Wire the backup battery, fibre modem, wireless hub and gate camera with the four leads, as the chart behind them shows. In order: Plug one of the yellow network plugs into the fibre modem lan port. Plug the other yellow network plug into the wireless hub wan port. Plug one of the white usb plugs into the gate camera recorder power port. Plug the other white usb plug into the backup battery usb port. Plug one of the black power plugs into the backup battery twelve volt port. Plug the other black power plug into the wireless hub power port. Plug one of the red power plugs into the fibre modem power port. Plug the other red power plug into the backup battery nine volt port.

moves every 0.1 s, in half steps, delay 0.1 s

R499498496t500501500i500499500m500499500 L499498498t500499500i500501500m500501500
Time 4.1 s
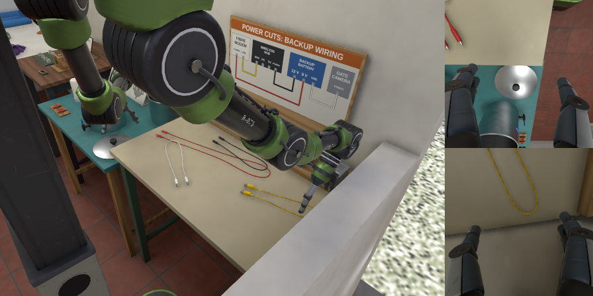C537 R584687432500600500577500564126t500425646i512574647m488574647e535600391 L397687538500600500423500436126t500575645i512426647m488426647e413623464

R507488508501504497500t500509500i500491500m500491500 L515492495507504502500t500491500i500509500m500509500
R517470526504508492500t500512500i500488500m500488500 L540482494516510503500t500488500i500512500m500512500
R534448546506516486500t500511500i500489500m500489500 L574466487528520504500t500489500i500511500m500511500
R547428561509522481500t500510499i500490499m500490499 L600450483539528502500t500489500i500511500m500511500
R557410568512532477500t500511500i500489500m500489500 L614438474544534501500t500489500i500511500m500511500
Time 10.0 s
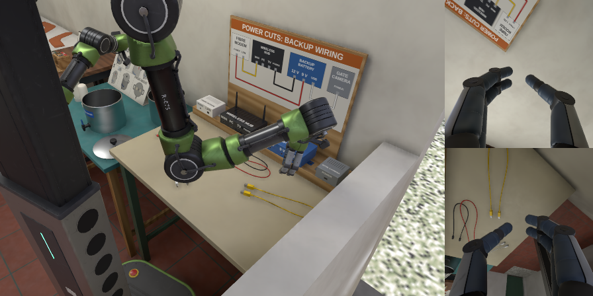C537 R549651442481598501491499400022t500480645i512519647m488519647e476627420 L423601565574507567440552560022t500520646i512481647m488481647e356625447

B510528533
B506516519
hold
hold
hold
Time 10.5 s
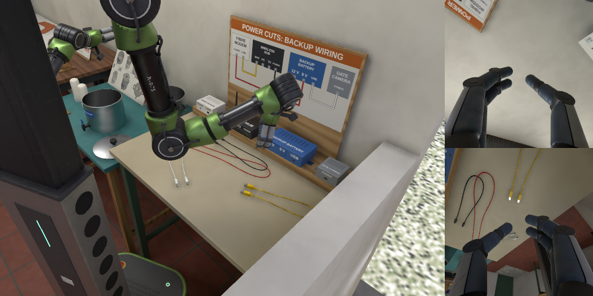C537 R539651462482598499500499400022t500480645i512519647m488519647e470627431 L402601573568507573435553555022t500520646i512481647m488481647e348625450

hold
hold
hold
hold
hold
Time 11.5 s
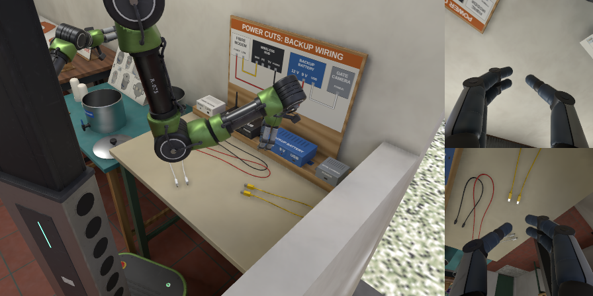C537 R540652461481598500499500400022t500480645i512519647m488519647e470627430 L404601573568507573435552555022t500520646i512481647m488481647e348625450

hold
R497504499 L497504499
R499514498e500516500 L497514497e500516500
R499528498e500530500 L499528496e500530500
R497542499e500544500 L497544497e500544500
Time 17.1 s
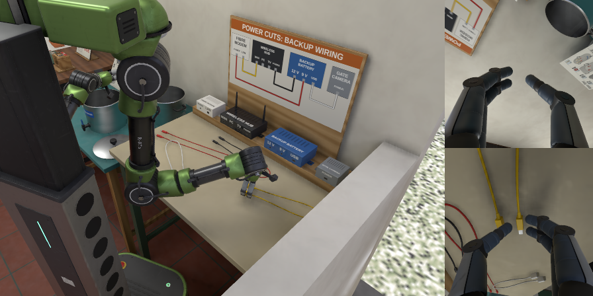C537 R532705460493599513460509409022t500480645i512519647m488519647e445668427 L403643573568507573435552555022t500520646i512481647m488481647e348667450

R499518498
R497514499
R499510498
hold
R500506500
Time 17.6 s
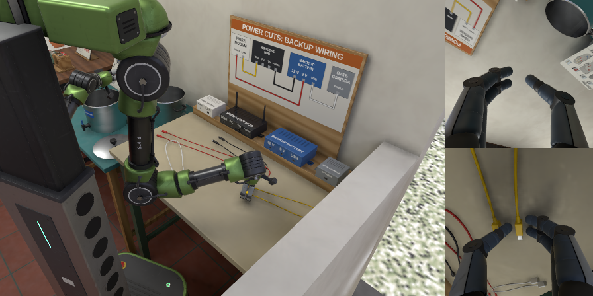C537 R532708460493599513460509409021t500480645i512518646m488519647e444668427 L403643573568507573435552555022t500520646i512481647m488481647e348667450

Rt500504500i500497501m500495500
Rt500505500i500496501
Rm500494500
Rt500505500i500496500m500494500
Rt500505500i500495500m500494500
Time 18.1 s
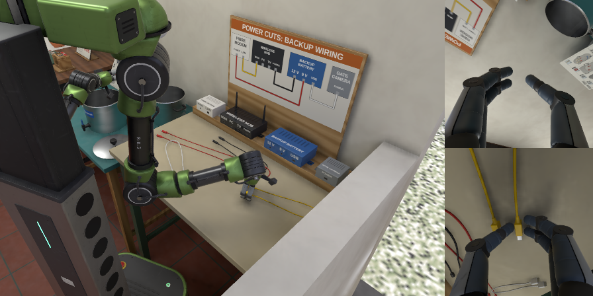C537 R532708460493599513459509409013t500485645i512515646m488514647e444668427 L403643573568507573435552555022t500520646i512481647m488481647e348667450

Rt500505500m500494499
Rt500499500i500496501m500500499
Rt500503499i500499500m500496499
Rt500508496i500496498m500493497
Rt500514494i500494497m500489496
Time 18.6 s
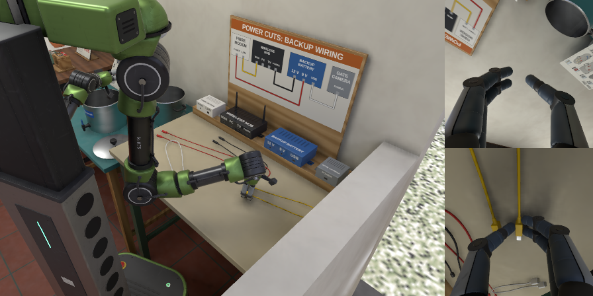C537 R532709460493599513459509409008t500487646i512512646m488511647e444668427 L403643573568507573435552555022t500520646i512481647m488481647e348667450

Rt500514494i500492497m500488495
hold
hold
R498498501
R498492501
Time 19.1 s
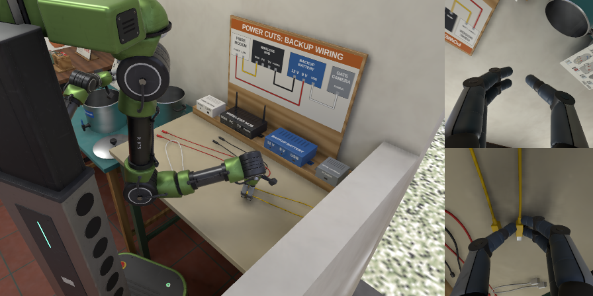C537 R532709460493599513460509409006t500489645i512512645m488511647e444668427 L403643573568507573435552555022t500520646i512481647m488481647e348667450

R498486501
R499482498
R499476498
R499474498
R499468498
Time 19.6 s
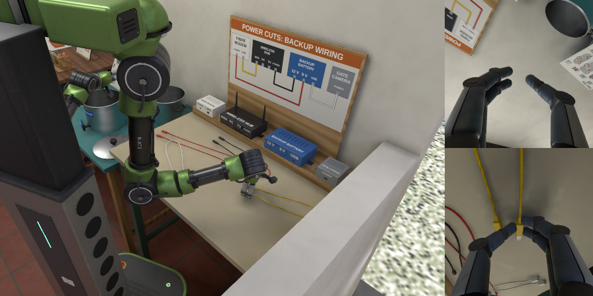C537 R532706460493599513460509409006t500489645i512512646m488511647e445668427 L403643573568507573435552555022t500520646i512481647m488481647e348667450

R500466500499496498500
R502466508498484488500
R506466519498470475500
R509466529497456463500
R512464536497446457500
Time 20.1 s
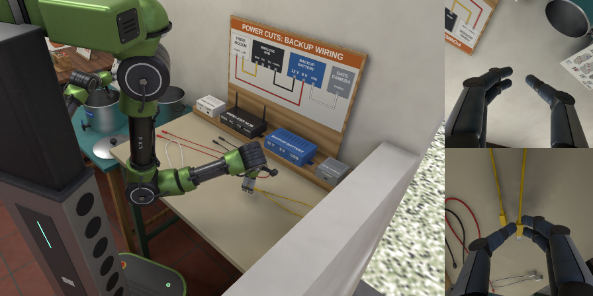C537 R533699462500599512470511405006t500489645i512512646m488511647e445668427 L403643573568507573435552555022t500520646i512481647m488481647e348667450

R512464544498442454500
R510464551499440452500
R507464556499438452500
R507464561501438451500
R504466566502438453500
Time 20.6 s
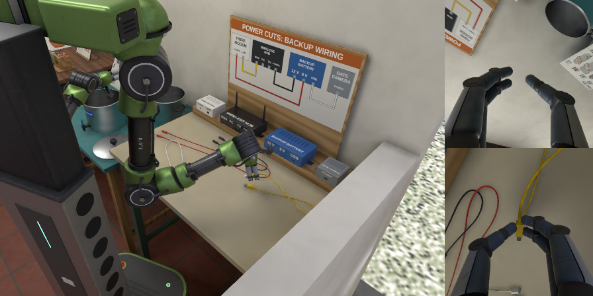C537 R536692472526595516515512402006t500489645i512512646m488511647e444668425 L403643573568507573435552555022t500520646i512481647m488481647e348667450

R500466571502438453500
R497466576504438453500
R493468582504438455500
R487470586506438454500
R482472590509438455500
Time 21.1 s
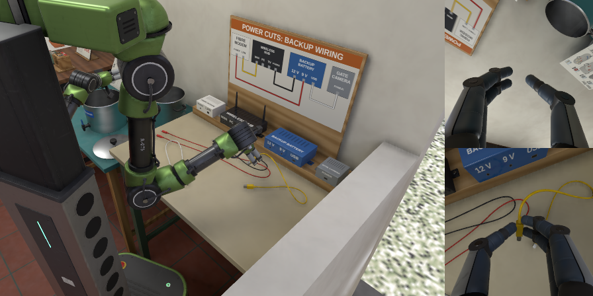C537 R536685488546582533558501418006t500489645i512512646m488511647e446668423 L403643573568507573435552555022t500520646i512481647m488481647e348667450

R477472591511438455500
R471474593511436455500
R463476596511436455500
R457480597513436456500
R452482599515438455500
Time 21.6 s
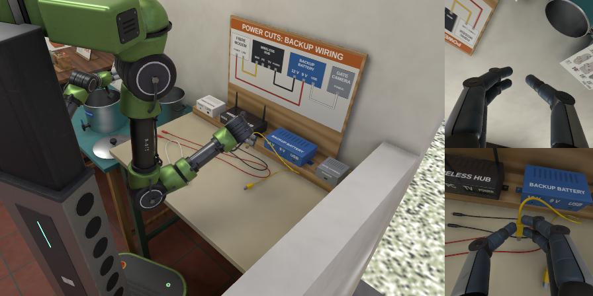C537 R530679510548562563586479454006t500489645i512512646m488511647e450669423 L403643573568507573435552555022t500520646i512481647m488481647e348667450

R447484599518438457500
R441486598520438456500
R436488596520438456500
R431490593522438457500
R427494593524438457500
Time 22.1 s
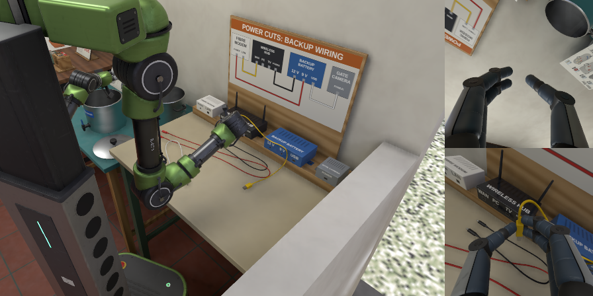C537 R519676529534541585589457485006t500489645i512512646m488511647e454669425 L403643573568507573435552555022t500520646i512481647m488481647e348667450

R423498589526440456500
R420502586526440456500
R419504580528442455500
R417508577530444457500
R421512574532446456500
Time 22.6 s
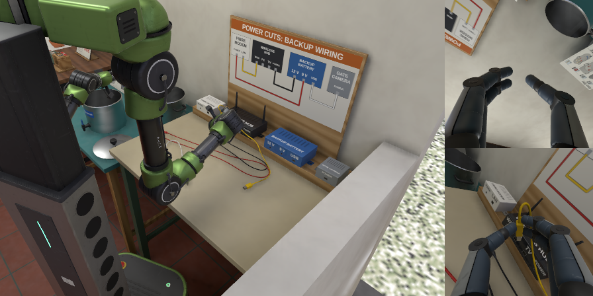C537 R503676548504518598572432510006t500489645i512512646m488511647e460669430 L403643573568507573435552555022t500520646i512481647m488481647e348667450

R421516569534446454500
R426520563535448451500
R429524560537450451500
R438532555536454449500
R447536550536458447500
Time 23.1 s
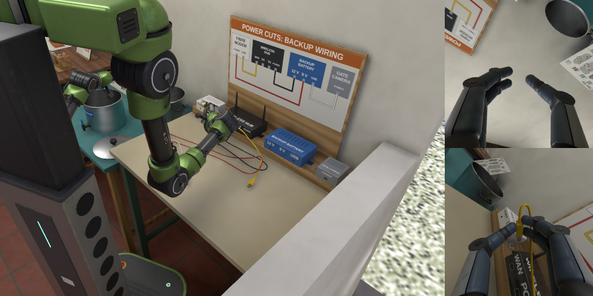C537 R486680563467497594538408510006t500489645i512512646m488511647e465669439 L403643573568507573435552555022t500520646i512481647m488481647e348667450

R460542546537462444500
R471546541537466444500
R482542531530472450500
R492534521523480461500
R497520511513488475500
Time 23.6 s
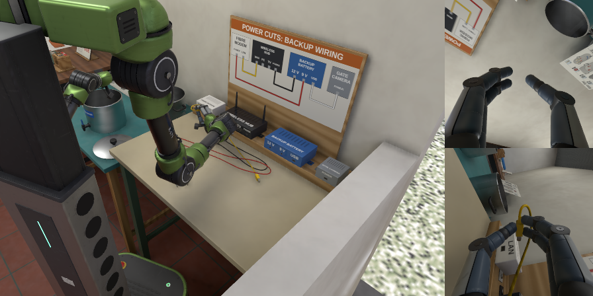C537 R479689571444492582502400492006t500489645i512512646m488511647e469667448 L403643573568507573435552555022t500520646i512481647m488481647e348667450

hold
hold
hold
hold
hold
hold
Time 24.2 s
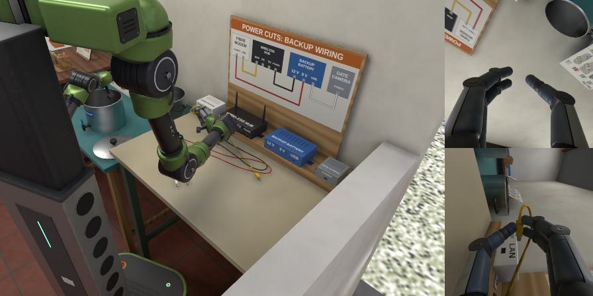C537 R479690572442493581497401490006t500489645i512512646m488511647e470666449 L403643573568507573435552555022t500520646i512481647m488481647e348667450

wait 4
R502518506499500498500
R506536511499500496500
R507544515498500494500
R509538516498500492500
R511526515498502492500
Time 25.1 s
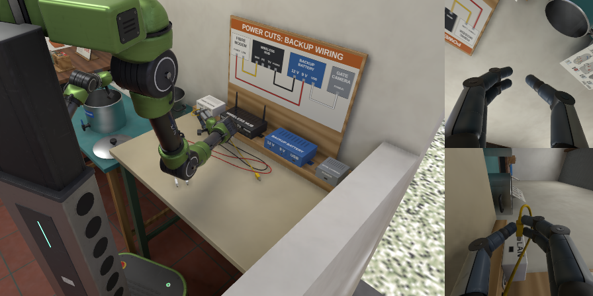C537 R480696574441495581495401490006t500489645i512512646m488511647e472665452 L403643573568507573435552555022t500520646i512481647m488481647e348667450

R511518513498502492500
R512510511
R510506512496500495500
R509502510
R509500508
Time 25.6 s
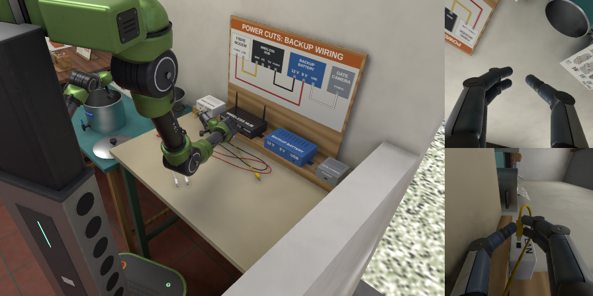C537 R483699577442499581491401492006t500489645i512512646m488511647e473664456 L403643573568507573435552555022t500520646i512481647m488481647e348667450

hold
hold
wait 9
R502498499
R506496498
R508496499
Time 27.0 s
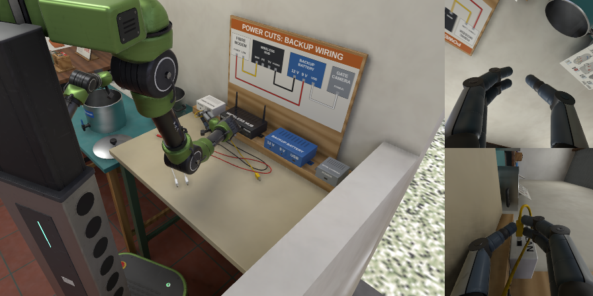C537 R484699577442500581490401493006t500489645i512512646m488511647e474664457 L403643573568507573435552555022t500520646i512481647m488481647e348667450

R510496499500498500500
R508498499
R507498502
R506498505
R506498505
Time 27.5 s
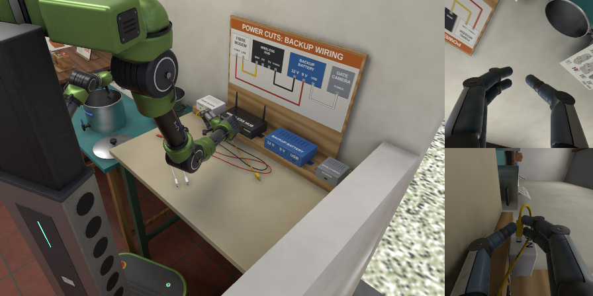C537 R486699578441500581491401493006t500489645i512512646m488511647e475663458 L403643573568507573435552555022t500520646i512481647m488481647e348667450

R506498505503500501500
R506498505
R506498505503500501500
R508498504503500501500
hold
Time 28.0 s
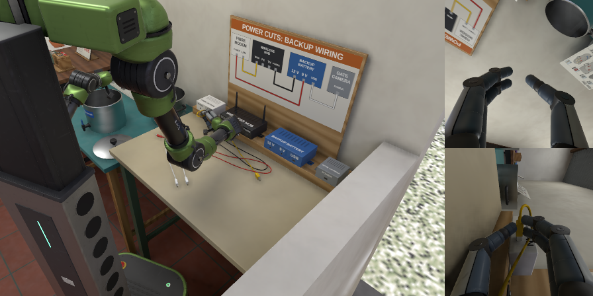C537 R486699579441498580491401491006t500489645i512512646m488511647e476662459 L403643573568507573435552555022t500520646i512481647m488481647e348667450

R506498505
hold
hold
hold
R504496499499502498500
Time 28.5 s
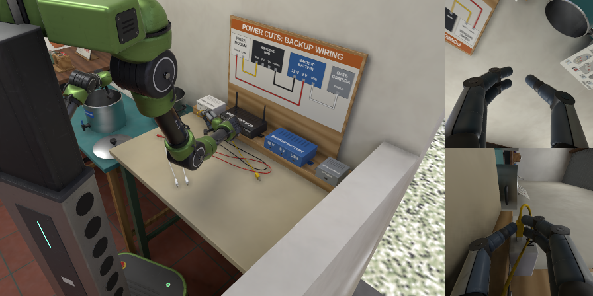C537 R486699579440498580492401491006t500489645i512512646m488512647e476662460 L403643573568507573435552555022t500520646i512481647m488481647e348667450

R501496496497502499500
R498496494497502499500
R496496495
R494498495
R493498498
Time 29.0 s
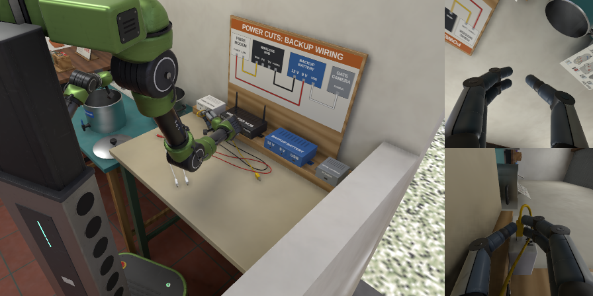C537 R486699578441499581491401492006t500489645i512512646m488512647e476663458 L403643573568507573435552555022t500520646i512481647m488481647e348667450

R496498501
R501498504
R504498505
R506498505503500501500
R506500505
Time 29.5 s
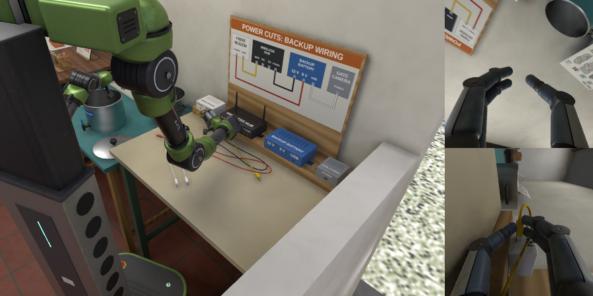C537 R486699579441499581491401492006t500489645i512512646m488512647e476663459 L403643573568507573435552555022t500520646i512481647m488481647e348667450

R506498505503500501500
R505498503
hold
hold
hold
Rt500514493i500489495m500486494
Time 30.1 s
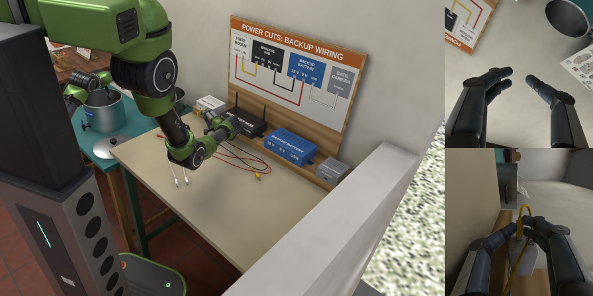C537 R487699579441498581492401491006t500489645i512512646m488512647e477662460 L403643573568507573435552555022t500520646i512481647m488481647e348667450

Rt500522487i500482492m500479490
R506498505t500526485i500480490m500476488
R509498508
R512496511500502500500t500525485i500480490
R515496514499504498500
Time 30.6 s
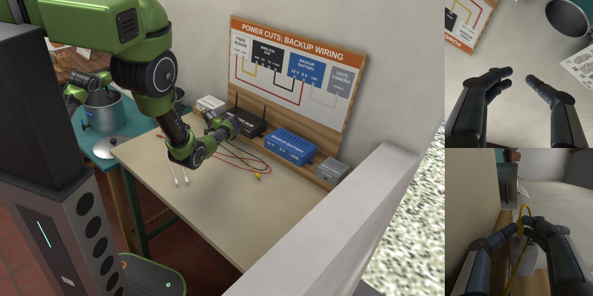C537 R487699580441498581492401491004t500490644i512512646m488512647e477662461 L403643573568507573435552555022t500520646i512481647m488481647e348667450

R517496514
R517496515
R520496517499504498500
R521496519
R521496519
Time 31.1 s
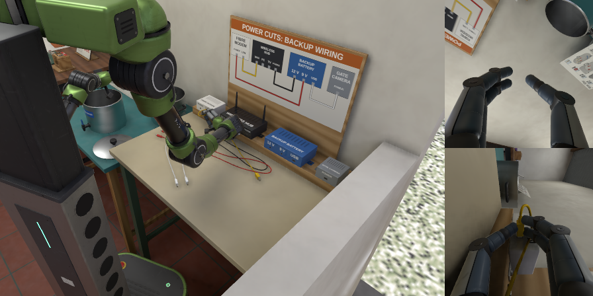C537 R488699581441499581491401492004t500491644i512512645m488512647e478661462 L403642572568507573435552555022t500520646i512481647m488481647e348667450

hold
hold
hold
hold
R509496508
R503496501500502500500
